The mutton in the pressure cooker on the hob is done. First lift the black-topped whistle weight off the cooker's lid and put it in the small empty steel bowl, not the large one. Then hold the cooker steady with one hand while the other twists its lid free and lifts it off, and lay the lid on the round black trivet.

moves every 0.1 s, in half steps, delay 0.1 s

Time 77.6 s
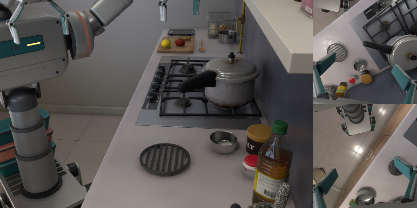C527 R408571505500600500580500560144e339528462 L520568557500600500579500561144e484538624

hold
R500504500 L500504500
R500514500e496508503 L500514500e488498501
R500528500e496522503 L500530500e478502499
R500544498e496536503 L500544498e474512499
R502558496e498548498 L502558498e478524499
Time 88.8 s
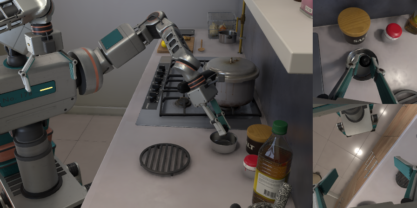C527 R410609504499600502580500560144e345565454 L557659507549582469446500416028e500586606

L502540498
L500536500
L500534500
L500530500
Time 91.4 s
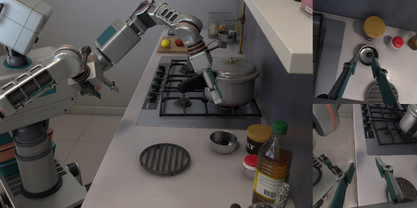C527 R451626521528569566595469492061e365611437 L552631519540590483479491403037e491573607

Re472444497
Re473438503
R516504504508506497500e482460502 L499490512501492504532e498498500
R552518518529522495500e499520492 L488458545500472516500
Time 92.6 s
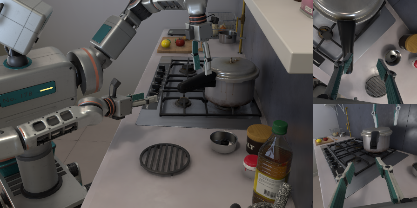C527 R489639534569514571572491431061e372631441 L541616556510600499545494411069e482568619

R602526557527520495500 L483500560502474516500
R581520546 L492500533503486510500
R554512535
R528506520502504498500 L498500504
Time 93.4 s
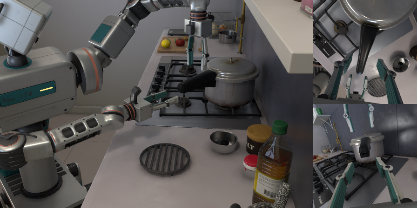C527 R508643545578501563563500422061e385645460 L538616567500600500559500419070e479568625

hold
R503500504 L500510500
R509500511500498500500 L500524500
R509500511 L498546502e515528522
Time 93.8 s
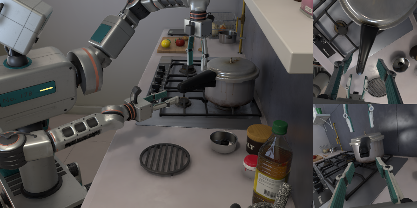C527 R508643545578502563563500422061e385644460 L538617567500600500559500419069e479568625

L498562502e520538531
L498566502
R500500500 L498560500500502500500
L498550500
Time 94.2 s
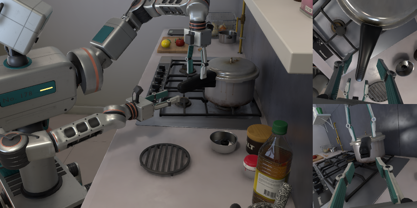C527 R509643546577502564564500423061e386646462 L538627567500600500559500419070e482573629

L498542500
L500528500
hold
L500504500
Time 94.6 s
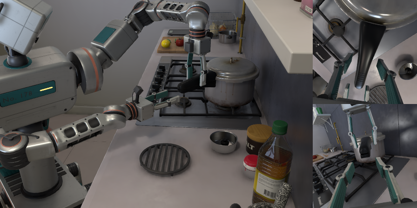C527 R509644547577502564564500423061e386647463 L538633567500600500558500419070e484577632

L500502500500500500460
L500500500500500500460
L500500500500500500460
L500500500500500500460
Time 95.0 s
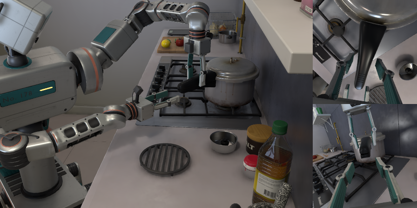C527 R509644547577502564564500423061e386647463 L538634567500600500558500419052e484578632

L500500500500500500461
hold
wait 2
L495500495
L487500490
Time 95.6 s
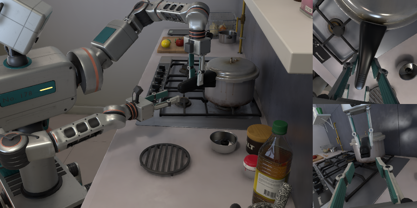C527 R509644546577502564564500423061e386647463 L538634567500600500558500419038e484578632

L478500483
L467500476
L461498473
L463500475
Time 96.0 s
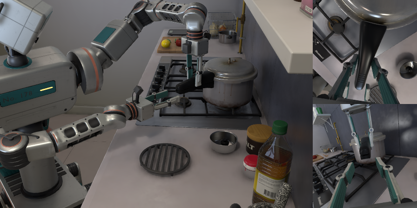C527 R509644546577502564564500423061e386647463 L534634564501600501558500419038e484577632

L468500478
L474498483
L481498488
hold
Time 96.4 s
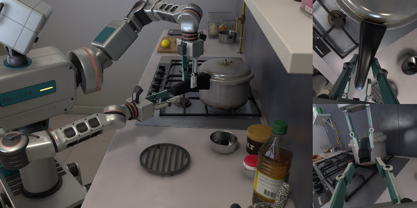C527 R509644546577502564564500423061e386647463 L530634561501600501558500418038e484576631

hold
hold
R498500500500500500460
R500500500500500500460
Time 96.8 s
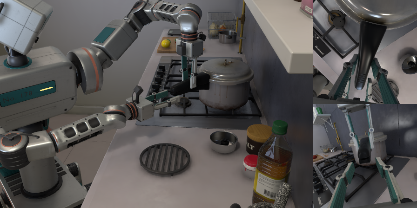C527 R509644547577502564564500423061e386647463 L530634561501600501558500418038e484576631

R500498500500500500460
hold
R498498500500500500460
R498500500500500500490
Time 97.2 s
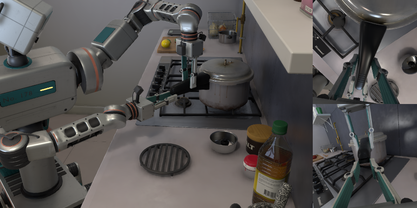C527 R509644547577502564564500423029e386646463 L530634561501600501558500418038e484576631

R498500500500500500490
R498500500500500500490
hold
hold
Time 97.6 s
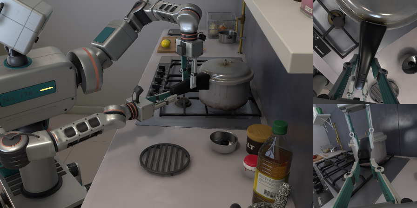C527 R509644547577502564564500423029e386646463 L530634561501600501557500418038e484576631

hold
hold
hold
hold
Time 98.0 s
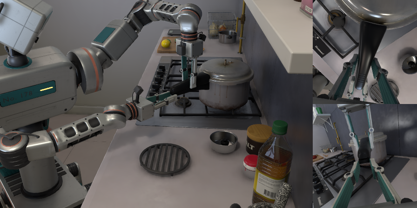C527 R509644547577502564564500423029e386646463 L530634561501600501557500418038e484576631

L497498494498496502500
L499498488498492502500
L504498482498488502500
L509498477498484502500
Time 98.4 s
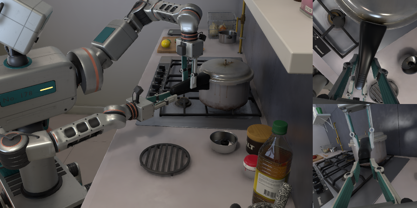C527 R509644547577502564564500423029e386647463 L530634561501600501558500419038e484576631

L513498473498482502500
L518498468498478502500
L525498463498472502500
L531498457500468500500
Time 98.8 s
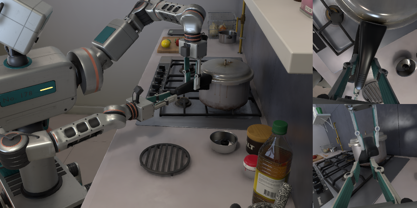C527 R509644546577502564564500423029e386647463 L533634557501600501565500424038e485575627

L538498456500466500500e521498446
L542498455500464500500
L543498459498464500500
L545498461498466502500
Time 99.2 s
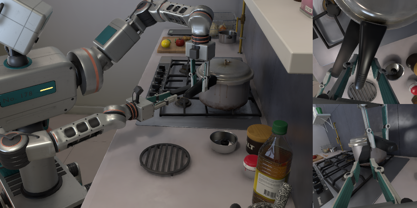C527 R509644546577502564564500423029e386646462 L539634551501600501577500437038e489574618

L540498467498468502500
L538498472500472500500
L529498477500476500500
L522498483500482500500
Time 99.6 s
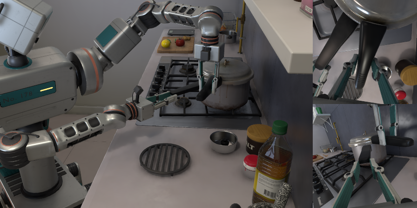C527 R509644547577502564564500423029e386646462 L548634545501600501588500453038e491574609

L518498486500486500500
L511498489500488500500
L507498491
hold
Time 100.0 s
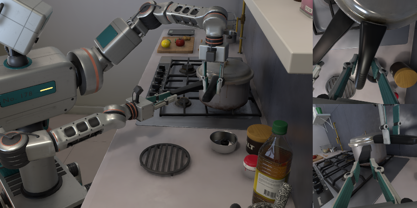C527 R509644547577502563563500423029e386646462 L551634543501600501591500460038e492574604

hold
hold
hold
L497498496498498502522
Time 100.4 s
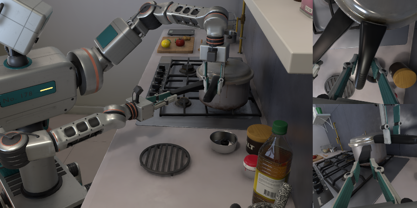C527 R509644547577502563563500423029e386646462 L551634543501600501592500461038e493574603

hold
hold
hold
hold
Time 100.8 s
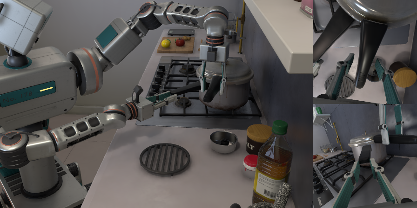C527 R509644547577502563563500423029e386646462 L551634543500600500592500461060e493574603

hold
L500492500
L500474502
L501452504500504498500
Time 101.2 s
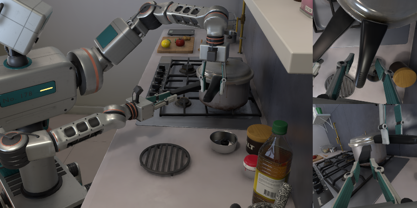C527 R509644547577502563563500423029e386646462 L551634543500600500592500461061e493574603

L503432510502510496500
L509430527503526492500
L516442550506548485500
L522458569508566481500
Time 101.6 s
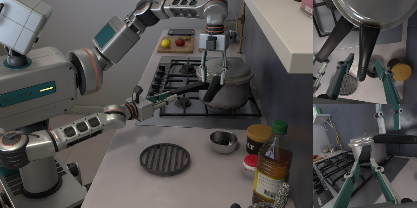C527 R509644547577502563563500423029e386646462 L552622545503600501588498453060e490570601

L526466580511576477500
L526470582511578477500e480502582
L528474584511580477500
L528478588511580477466
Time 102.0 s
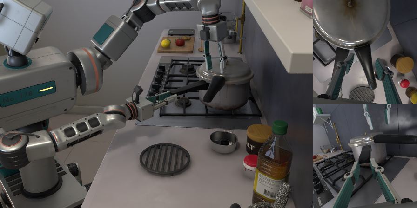C527 R509644547577502563563500423029e386646462 L556616559517599502558491419060e485568612

L529484590511580477500
L531490590511580475500
L531498592511580475500
L529504592511578477500
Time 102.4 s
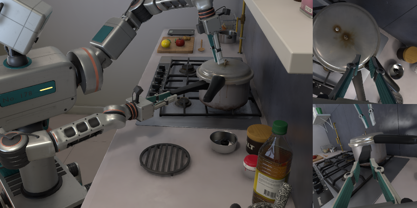C527 R509644547577502563563500423029e386646463 L561614574530595496513491401026e482573629

L528506588511574479500
L525506576508562483500
L519506559508548487500
L512504538505530491500
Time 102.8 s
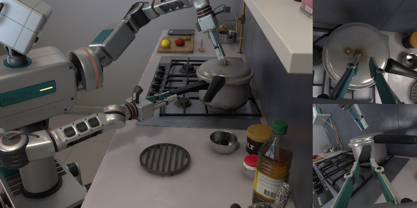C527 R509644547577502563563500423029e386646462 L566615589538591485471497404026e478582645

hold
hold
hold
hold
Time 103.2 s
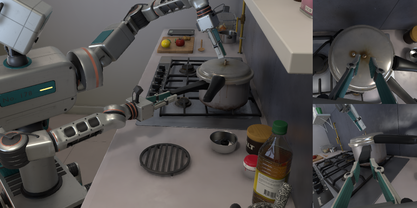C527 R509644547577502563563500423029e386646463 L567615592539590483461500408026e477585649

L504510499
L508518497
L513528496500502500500
L515532494
L513532494e516524502
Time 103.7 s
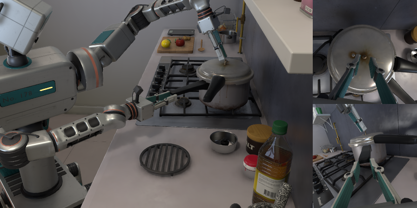C527 R509644547577502563563500423029e386646463 L568618592539590483461500408027e478586649

L511528493
L507518495
L504508499
L502508498500500500474
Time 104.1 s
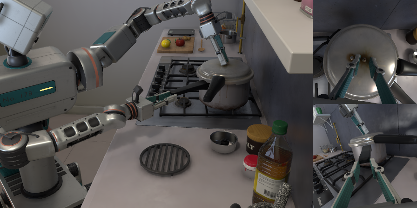C527 R509644547577502563563500423029e386646463 L570622591540590483461500408026e480590649

hold
hold
hold
hold
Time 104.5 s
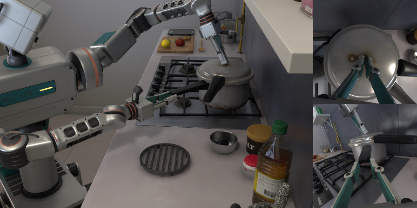C527 R509644546577502563563500423029e386646462 L570622591540590483461500408006e480590649

hold
hold
hold
L500500496
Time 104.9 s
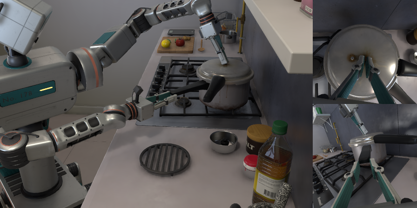C527 R509644547577502563563500423029e386646462 L570622591540590483461500408006e480590649

L500494496
L500488496
L500482496
hold
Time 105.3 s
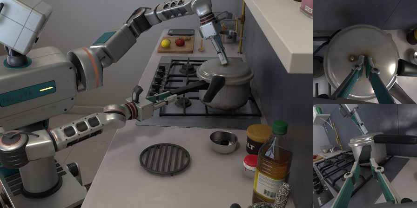C527 R509644547577502563563500423029e386645462 L571622591539591484461501408006e480589649

hold
hold
hold
hold
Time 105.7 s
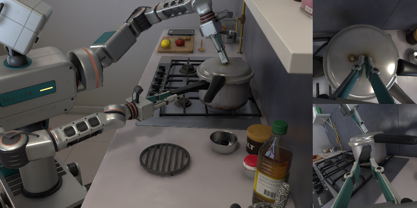C527 R509643546577502563563500423029e386645462 L571620591540590484461501408006e480588648

L498480500
L498466500498500502500
L493450489
L485440476
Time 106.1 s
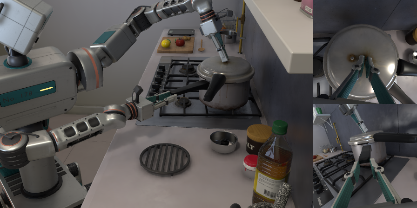C527 R509644546577502563563500423029e386646462 L571619591540590484461501408006e480587647

L470444448496500500500
R498500500500500500531 L455456422
L447472403
L442484396
